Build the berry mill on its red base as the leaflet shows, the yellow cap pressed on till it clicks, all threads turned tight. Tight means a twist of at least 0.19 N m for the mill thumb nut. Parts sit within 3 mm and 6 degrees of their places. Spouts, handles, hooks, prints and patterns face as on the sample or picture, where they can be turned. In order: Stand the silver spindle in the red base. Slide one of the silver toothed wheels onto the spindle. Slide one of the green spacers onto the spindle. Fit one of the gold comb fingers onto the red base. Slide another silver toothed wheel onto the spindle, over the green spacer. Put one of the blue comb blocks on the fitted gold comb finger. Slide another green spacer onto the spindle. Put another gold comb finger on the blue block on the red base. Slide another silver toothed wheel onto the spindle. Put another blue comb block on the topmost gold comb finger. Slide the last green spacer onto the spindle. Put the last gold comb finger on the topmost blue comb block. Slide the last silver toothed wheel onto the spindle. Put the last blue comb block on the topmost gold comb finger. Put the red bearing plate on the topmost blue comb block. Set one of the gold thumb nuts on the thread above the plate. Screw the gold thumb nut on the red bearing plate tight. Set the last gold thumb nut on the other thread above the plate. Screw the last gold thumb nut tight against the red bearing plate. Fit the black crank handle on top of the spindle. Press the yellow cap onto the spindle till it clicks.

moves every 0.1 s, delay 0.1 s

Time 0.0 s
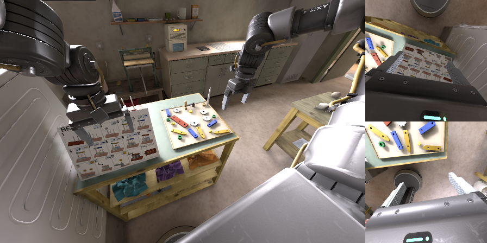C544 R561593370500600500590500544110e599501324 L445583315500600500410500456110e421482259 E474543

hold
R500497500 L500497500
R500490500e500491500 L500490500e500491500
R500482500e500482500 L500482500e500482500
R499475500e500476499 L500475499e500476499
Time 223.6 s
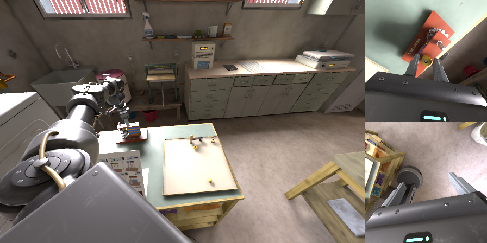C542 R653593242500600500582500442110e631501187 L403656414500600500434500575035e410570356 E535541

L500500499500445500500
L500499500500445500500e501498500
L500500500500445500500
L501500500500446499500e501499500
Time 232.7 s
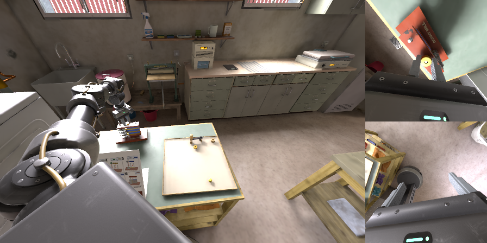C542 R653592242500600500582500442110e630501187 L403656414499600500440500420026e410570356 E535541

L500500501500513500500
L500500501500535500500
L500500501500551500500
L500500501500556500500
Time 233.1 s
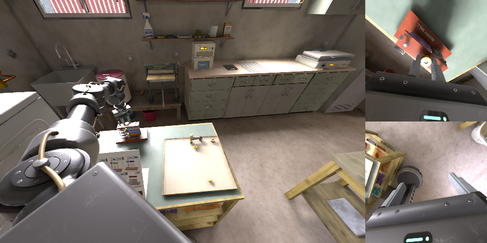C542 R653592242500600500582500442110e630501187 L403656414499600500417500443026e411570357 E535541

L500500501500556500500
L500500501500557500500
L500500501500557500500e499492501
L500500501500556500500
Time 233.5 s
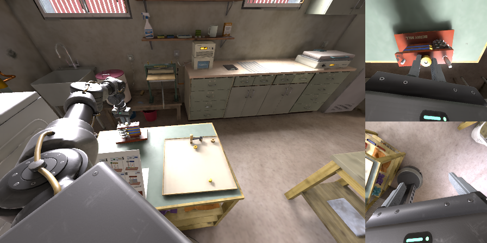C542 R653592242500600500582500442110e630501187 L403656414500600501403500522026e409568356 E535541

L501500501500556500500
L501500501500557500500
L501500501500556500500
L501500501500556500500
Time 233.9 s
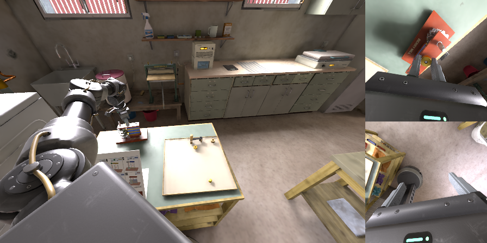C542 R653593242500600500582500442110e631501187 L403657414500600501450500587026e409565356 E535541

L501500500500556500500
L501500500500556500500e501499501
L501500500500556501500
L501500500500556500500e502501501
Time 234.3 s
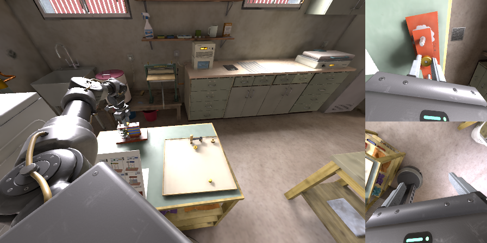C542 R653593242500600500582500442110e631501187 L403657414501600500519500598026e409564356 E535541

L501500500500557500500
L501500500500557500500e501500500
L501500500500556500500e501501500
L501500500500556500500
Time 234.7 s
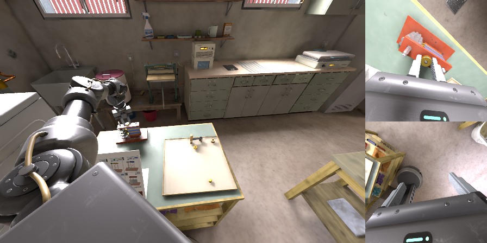C542 R653593242500600500582500442110e631501187 L403657414500600500590500543026e410563356 E535541

L501500500500556500500e501501500
L501500500500556500500e501502500
L500500499500556500500e499501501
L500500499500557500500e500501500
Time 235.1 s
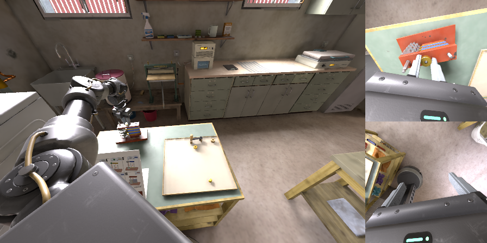C542 R653592242500600500582500442110e630501187 L403656414500600500597500474026e410563356 E535541

L500500500500557500500
L500500500500557500500e500499501
L500500500500557500500
L500500500500556500500
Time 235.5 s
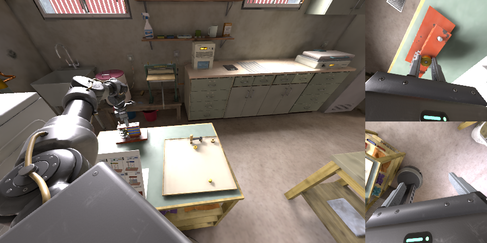C542 R653593242500600500582500442110e630501187 L403656414500600500537500407026e410563357 E535541

L500500500500544500500
L500500500500523500500
hold
hold
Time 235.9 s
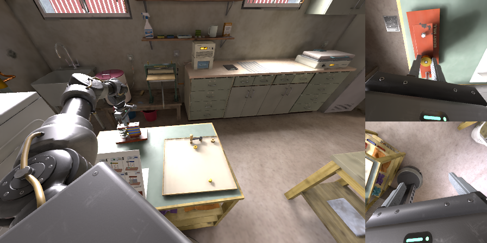C542 R653592242500600500582500442110e630501187 L403656414500600500487500401026e410561357 E535541

L500500500500499500510
hold
hold
hold
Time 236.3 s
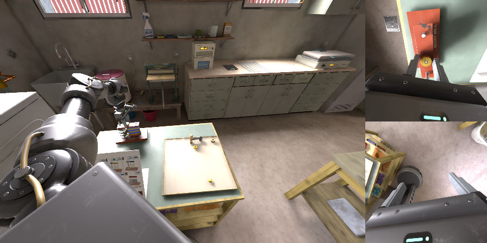C542 R653592242500600500582500442110e630501187 L403656414500600500487500401036e410561356 E535541

L500499500500496500500
L500499500500478500500
L500500500500457500500
L499500500500446500500
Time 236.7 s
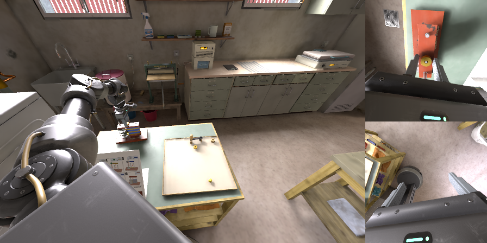C542 R653592242500600500582500442110e630501187 L403656414500600500509500400036e410562357 E535541

L500500500500444500500
L500500499500444500500
L500500499500444500500
L500500500500444500500
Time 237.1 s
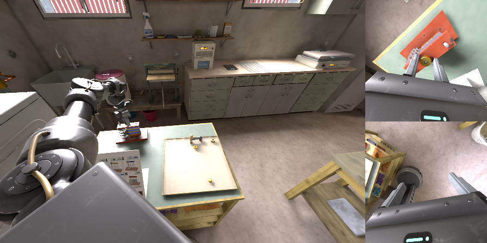C542 R653592242500600500582500442110e630501187 L403656414500600500572500431036e410565356 E535541

L500500500500444500500
L500500500500444500500
L500500500500444500500
L500500500500444500500
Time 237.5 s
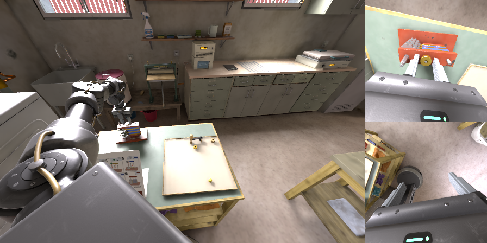C542 R653592242500600500582500442110e630501187 L403656414501600500599499515036e410568356 E535541

L500500499500444500500
L500500500500444500500
L500500500500444500500e501500501
L501500500500444500500
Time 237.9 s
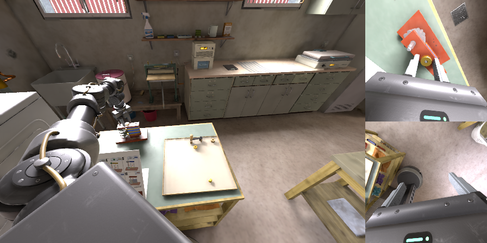C542 R653592242500600500582500442110e630501187 L403656414500600500556499583036e411570356 E535541

L501499500500444500500e499498501
L500500499499444500500
L500499500500444500500e499498500
L500500500500444500500
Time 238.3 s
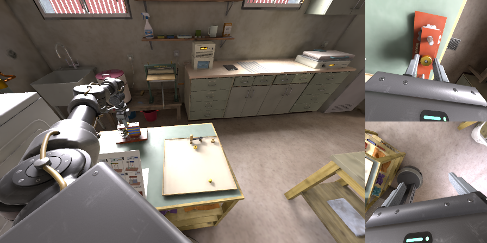C542 R653593242500600500582500442110e631501187 L403657414500600500478500598036e411570356 E535541

L500500499500443500500e498498500
L500500499500444500500
L500500500500444500500e501499501
L500500500500443500500
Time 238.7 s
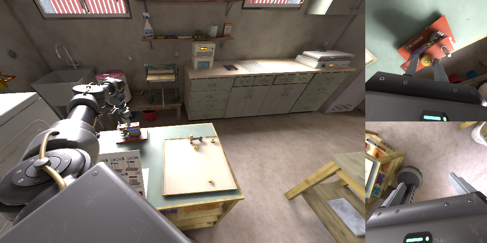C542 R653593242500600500582500442110e631501187 L403657414500600500414500550036e411570356 E535541

L500500500500444500500e501499500
L500500499500444500500
L500499500500444500500e500498500
L500500500500444500500
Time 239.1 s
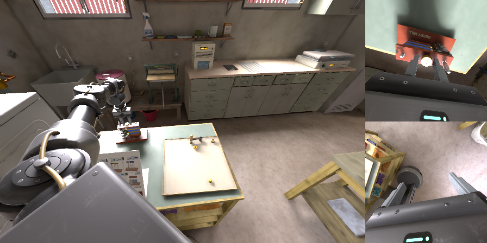C542 R653593242500600500582500442110e630501187 L403657414499600500404500471036e411570356 E535541

L500500500500447500500
L500500499500467500500
L500500499500487500500
hold
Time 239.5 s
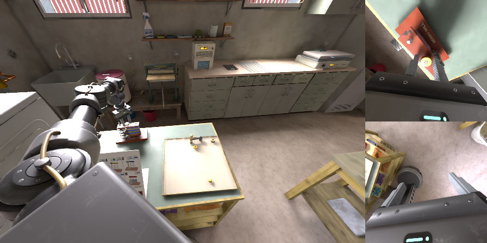C542 R653592242500600500582500442110e630501187 L403656414500600500437499422036e412571357 E535541

L500500500500501500465
hold
hold
hold
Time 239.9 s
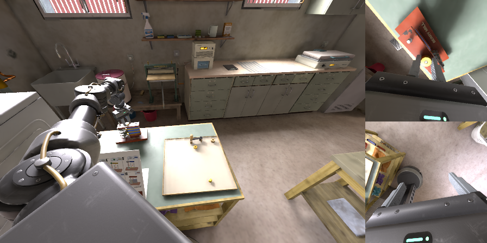C542 R653592242500600500582500442110e630501187 L403656414500600500437499422026e412571357 E535541

L500499500500503500500
L500499500500522500500e496493498
L500499500500544500500
L500499500500555500500
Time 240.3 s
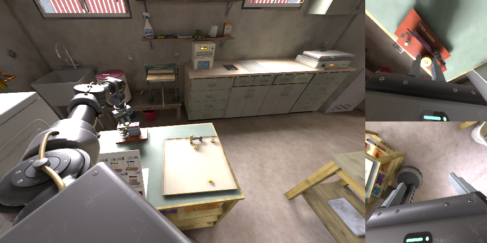C542 R653593242500600500582500442110e630501187 L403657414500600500422499437026e411570357 E535541

L500499500500556500500
L500499500500556500500
L500499500500556500500
L500499500500557500500
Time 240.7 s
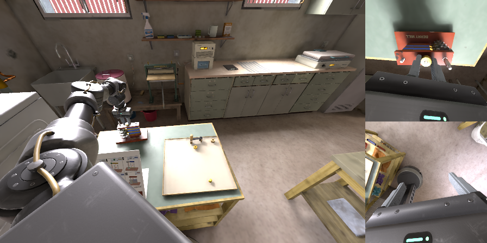C542 R653593242500600500582500442110e630501187 L403657414500600500401499513026e410567356 E535541

L501499500500557500500
L501499500500557500500
L501499500500556500500
L501499500500557500500
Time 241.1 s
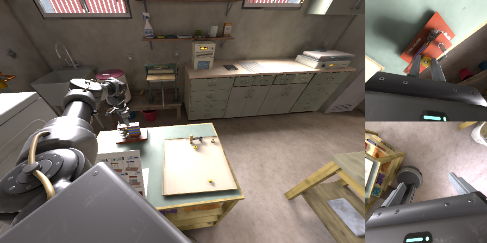C542 R653593242500600500582500442110e631501187 L403657414500600500443500582026e409565356 E535541

L501499500500556500500
L501499500500556500500e501501501
L501499500500556500500
L501499500500556500500
